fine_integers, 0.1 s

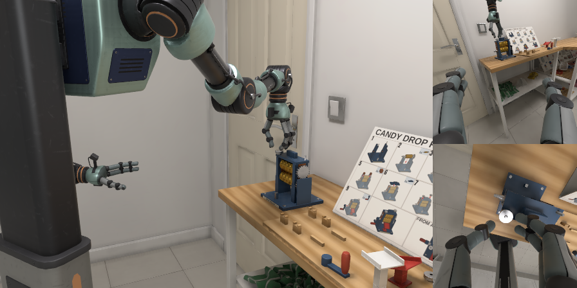R 640 -222 1040, 0 -1 -100, -25 -97 1, 33, tips 0 -25 145, 12 26 146, -12 24 146. L 370 227 932, 44 -90 -2, -88 -43 -20, 126, tips 0 75 145, 12 -74 147, -12 -74 147. Base. Camera -523 -693 1339, 83 51 -23, 52 -85 -2
63972,-22220,103979,31070,-3984,76,3309,0,-2515,14542,1151,2592,14635,-1151,2416,14623,37012,22743,93164,14899,-11477,16601,12610,0,7515,14544,1152,-7409,14653,-1151,-7409,14653,0,0,0

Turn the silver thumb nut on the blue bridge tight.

64424,-22434,103647,31260,2979,0,3232,0,-2554,14536,1152,2345,14637,-1152,2471,14629,37378,22624,93066,14927,-11474,16572,12610,0,7516,14544,1152,-7410,14652,-1151,-7410,14652,23,0,-1
